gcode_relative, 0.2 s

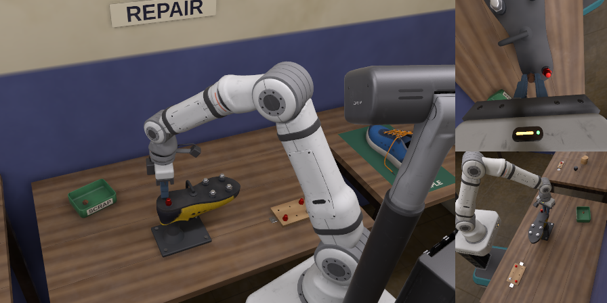R 533 205 196, 0 1 -100, -91 41 0, 15. Base. Camera -260 609 1057, 61 -48 -63, -58 -81 6

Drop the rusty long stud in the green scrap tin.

G91 G1 X0.0 Y0.0 Z0.0 A-0.1 B0.0 C22.0 S0.2
